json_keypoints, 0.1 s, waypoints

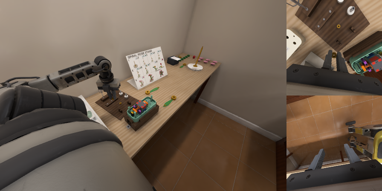R 328 -201 345, 0 0 -100, -100 0 0, 60. L 267 489 154, 1 0 -100, 65 -76 0, 14. Base. Head 45 42. Camera 99 59 549, 52 53 -67, 71 -71 0
{"right": {"points": [328.3, -200.6, 465.2, 368.3, -200.7, 345.2, 288.2, -200.5, 345.2]}, "left": {"points": [266.3, 489.1, 274.0, 278.3, 476.4, 154.1, 256.1, 502.4, 154.0]}, "base": [0.0, 0.0, 0.000], "head": [0.786, 0.735]}

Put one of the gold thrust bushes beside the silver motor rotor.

{"right": {"points": [327.8, -201.5, 465.2, 367.7, -201.5, 345.2, 287.6, -201.2, 345.3]}, "left": {"points": [281.4, 404.8, 294.0, 289.6, 398.8, 174.0, 273.2, 410.3, 174.0]}, "base": [-0.6, 0.0, 0.000], "head": [0.784, 0.735]}
